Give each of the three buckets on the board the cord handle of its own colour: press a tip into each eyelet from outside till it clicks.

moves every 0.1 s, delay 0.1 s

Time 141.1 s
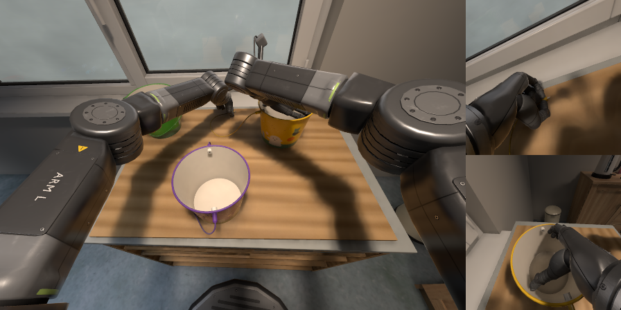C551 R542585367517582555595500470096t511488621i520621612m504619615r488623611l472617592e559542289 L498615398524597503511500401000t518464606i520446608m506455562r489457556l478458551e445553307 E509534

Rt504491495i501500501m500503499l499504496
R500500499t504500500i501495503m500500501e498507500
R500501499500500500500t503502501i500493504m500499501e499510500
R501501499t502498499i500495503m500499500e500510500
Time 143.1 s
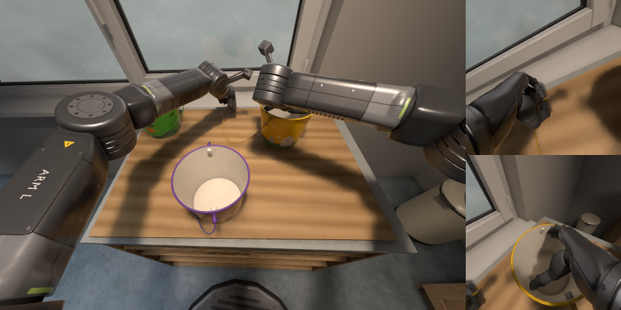C551 R539585366480582554594500535096t512488621i520621614m504619615r488623610l472617592e589543282 L503603393522598498491500400000t518464606i520446608m506455562r489457556l478458551e441547307 E509534

R500499496500467501500e535501482 L526455477501531502500t502488494i502512492
R500499496500467501500 L527462476500529502500t502485492i502514490
R501499496500467501500 L524475478500524502500t502487494i502512492
R500499497500467500500 L520485482500517501500t501490495i502510493
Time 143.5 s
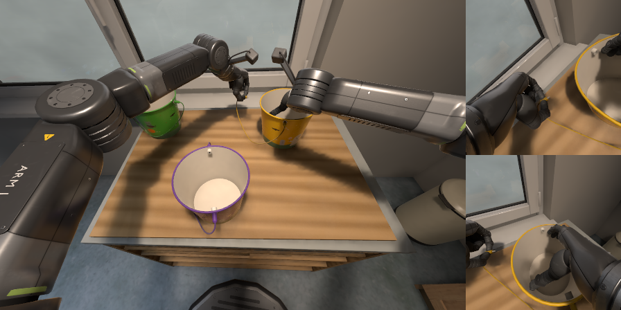C551 R538586365458582539568500573096t512488621i520621614m504619616r488623610l472617592e602544275 L513587385517598491453500412000t519463606i519446608m506455562r489457556l478458551e443543307 E509534

R501499497500468500500 L511492489501510500500
R500499497500470500500e512502491 L504497494
R501499497500472501500
R500499498499473501500
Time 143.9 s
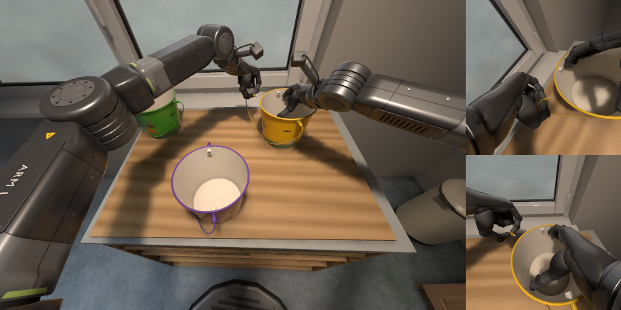C551 R537586363446582517531500595096t512488621i520621613m504620615r488623610l472617592e608545270 L517585381515598490442501419000t519463606i520446608m506455562r489457556l478458551e444543307 E509534

R501499498500474500500
R501498498500475500500
R501499497500474500500
R501499497500473500500
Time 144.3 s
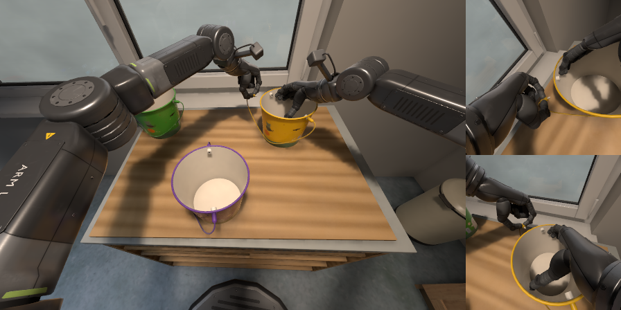C551 R538585361442582497496501600096t512488621i520621614m504620616r488623610l472617592e607551271 L517585381515598490442501418000t519463606i520446608m506455562r489457556l478458551e444543307 E509534

R500500497501474500500
R500501497501477500500
R500502497500483500500
R499503497500490500500
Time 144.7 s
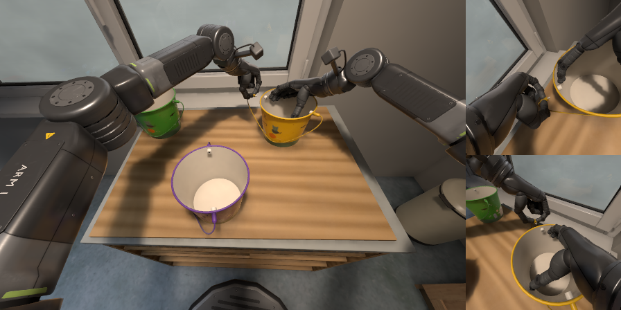C551 R538586360446582479463500593096t512488621i520621613m504620615r488623610l472617592e601556276 L517585381515598490442501418000t519463606i520446608m506455562r489457556l478458551e444543307 E509534

R499503498
hold
hold
hold
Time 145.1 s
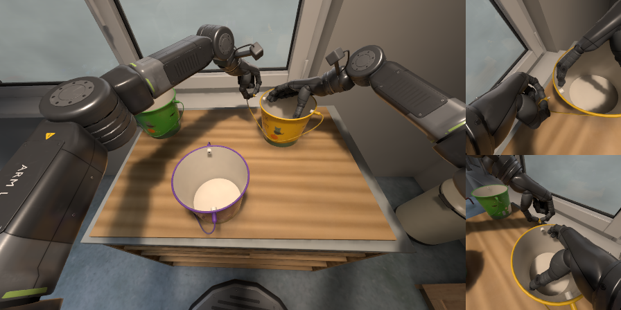C551 R539586360447581476458499591096t512488621i520621613m504620615r488623610l472617592e600557276 L517585381515598490442501418000t519463606i520446608m506455562r489457556l478458551e444543307 E509534

hold
L498498499
hold
hold
L499499499
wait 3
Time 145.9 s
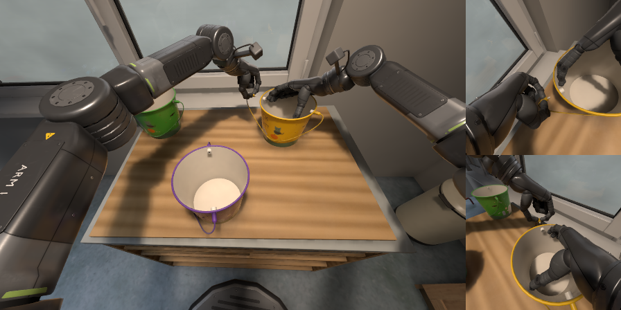C551 R539586360447581476458499591096t512488621i520621613m504620615r488623610l472617592e600557276 L517585381515598490442501418000t519463606i520446608m506455562r489457556l478458551e444543307 E509534

Rt503491496i501497502m500497503r499492507l500494505
Rt503505501i500491505m500493504
Rt503523504i500483507m500489504
Rt503536505i499480507m500488503r500497502
Rt502530502i500484505m500490503r500497501l500498501
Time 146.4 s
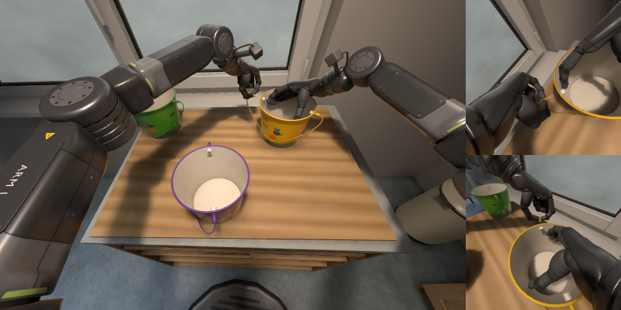C551 R538587360447582476458500591094t516501624i521608620m504610620r487615617l472612597e600557276 L517585381515598490442500418000t519463606i520446608m506455562r489457556l478458551e443543307 E509534

Rt499470493i501513497m500506501r500495502l500496503
Rt498465495i501512499m500505502r500494503l500495504
Rt499474497i500504502m500502502l500495504
Ri500497502m500497503r500497502l500497502
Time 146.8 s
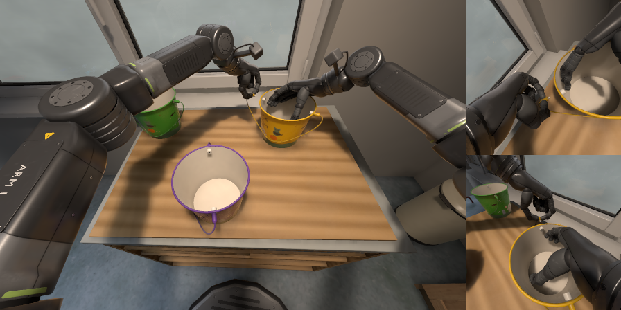C551 R538587360448582476458500591096t515487622i521612621m504611622r487610620l472607600e600557276 L517585381515598490442501418000t519463606i520446608m506455562r489457556l478458551e443543307 E509534

Rt500504502i500496502m500499500
Rt500522505i500488504m500493502
Rt500501500i500498501m500498501
R499497499 Lt502490495i501511493
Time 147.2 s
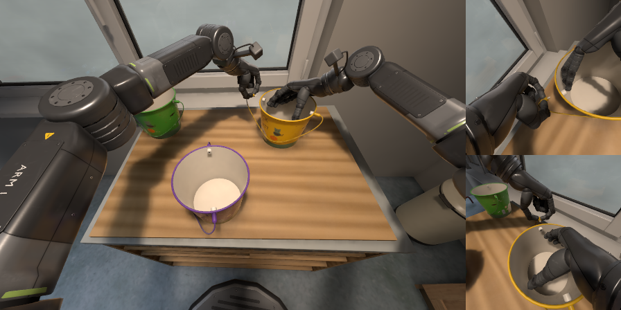C551 R538587360448582476458500591092t515497625i521602625m504605625r487608621l472603603e600556276 L517585381515598490442501418000t519463606i520446608m506455562r489457556l478458551e443543307 E509534

R499490499
R499481498t500496499
R500469498
R500464498500499500500
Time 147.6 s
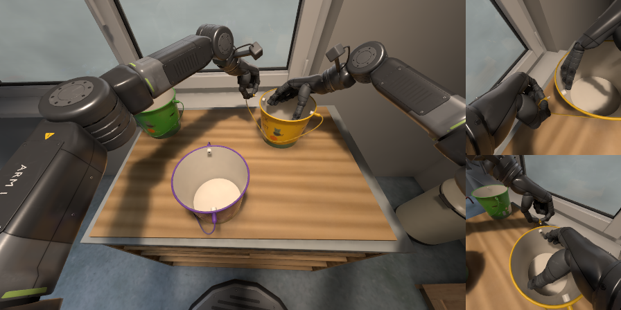C551 R538582360448582476458500591096t515487623i521606624m504606625r487608621l472603603e600554276 L517585381515598490442501418000t519463606i519446608m506455562r489457556l478458551e443543307 E509534

R501470499500496500500
R501485499500494500500
R501506499501494500500
R501520498501496500500
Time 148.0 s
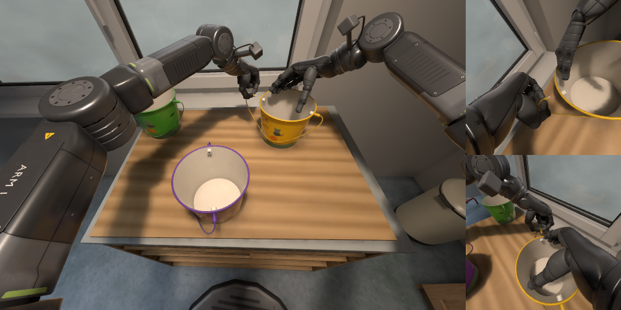C551 R539573360449582473454500589096t515487623i521606624m504606625r487608621l472603603e597551278 L517585381515598490442501418000t519463606i519446608m506455562r489457556l478458551e444543307 E509534

R500528498
R500525499e499511500
R499519499
R499512498
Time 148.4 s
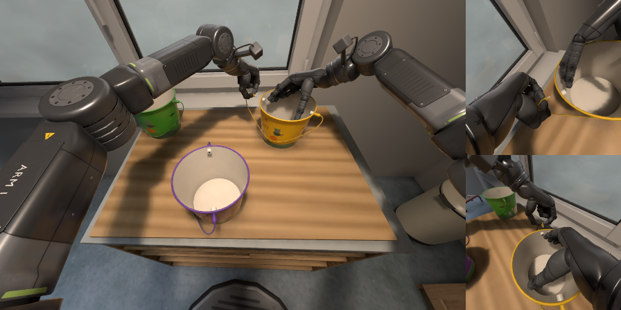C551 R539583359450582472451499587096t515487623i521606624m504606625r487608621l472603603e598555278 L517585381515598490442501418000t519463606i519446608m506455562r489457556l478458551e443543307 E509534

R499505498
R500501499
hold
hold
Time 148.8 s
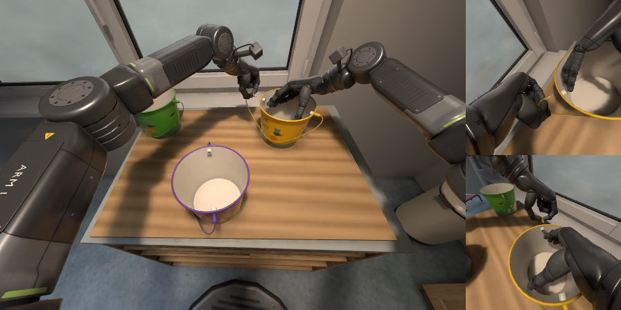C551 R539586359450582472451499587096t515487623i521606624m504606625r487608621l472603603e598556278 L517585381515598490442501418000t519463606i519446608m506455562r489457556l478458551e443543307 E509534

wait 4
R499498498
hold
hold
hold
Rt500496498i500505498m500505498r500504498l500504497
Rt500490495i500510494m500510494r500509495l500508494
R499499499t501486492i500514491m500512492r500513491l499513490
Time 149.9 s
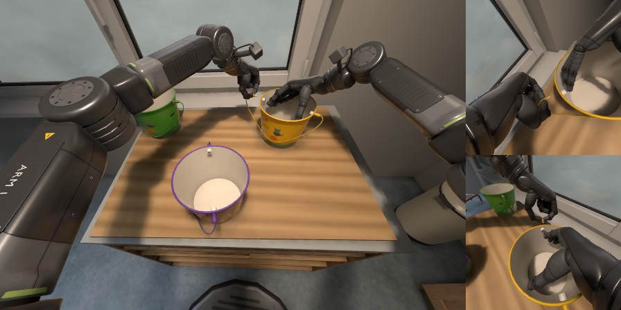C551 R539586359450582472451499587096t515483621i521611622m504611623r487612619l473605602e598556278 L517585381515598490442501418000t519463606i519446608m506455562r489457556l478458551e443543307 E509534

Rt497486491i500514490m500512491r500514490l498516487
Rt498487491i500509493m499513491
Rt499482489i500507495m499513492l498509492 Lt500490495
Rt503477486i500506496m499512493r500508495l498507493
